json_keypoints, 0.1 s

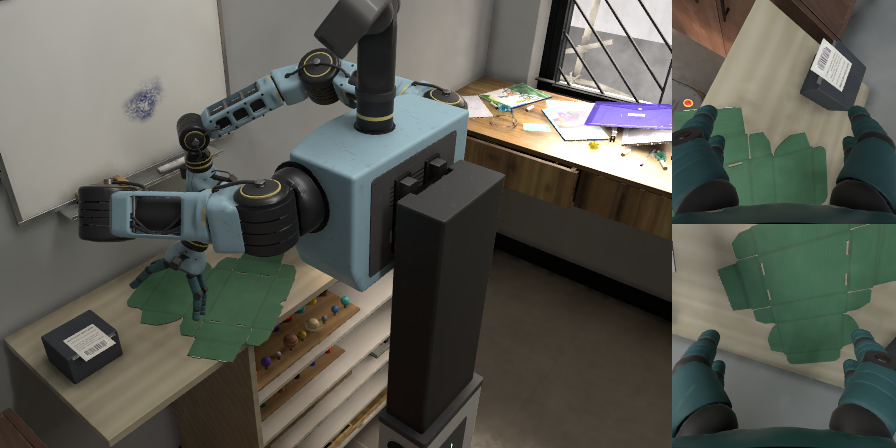R 539 2 1067, 5 -10 -99, -31 94 -10, 112, tips 19 -73 127, 19 76 126, -19 76 126, -19 -76 126. L 438 210 992, 16 51 -84, 84 38 39, 112, tips 19 73 127, 19 -75 125, -19 -76 126, -19 76 125. Base. Camera -519 763 1865, 55 -63 -55, -76 -65 0
{"right": {"points": [533.1, 13.2, 1186.2, 559.1, -60.4, 1073.8, 518.0, 63.9, 1060.0], "thumb": [18.6, -73.3, 127.1], "index": [18.6, 75.8, 125.5], "middle": [-18.6, 75.8, 125.5], "ring": [-18.6, -75.8, 125.5]}, "left": {"points": [418.6, 148.5, 1093.0, 493.6, 234.7, 1017.6, 383.2, 184.9, 965.9], "thumb": [18.6, 73.2, 127.2], "index": [18.6, -75.1, 125.4], "middle": [-18.6, -75.6, 125.6], "ring": [-18.6, 75.8, 125.5]}, "base": [0.0, 0.0, 0.000]}

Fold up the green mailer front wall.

{"right": {"points": [537.9, 4.5, 1176.6, 579.4, -69.0, 1069.3, 516.6, 42.5, 1047.3], "thumb": [18.6, -60.3, 131.1], "index": [18.6, 62.8, 131.5], "middle": [-18.6, 62.8, 131.5], "ring": [-18.6, -62.8, 131.5]}, "left": {"points": [432.5, 157.5, 1059.4, 508.2, 243.1, 984.1, 397.8, 193.6, 932.0], "thumb": [18.6, 60.2, 131.2], "index": [18.6, -64.1, 131.4], "middle": [-18.6, -62.6, 131.6], "ring": [-18.6, 62.8, 131.5]}, "base": [-0.2, -0.1, 0.000]}
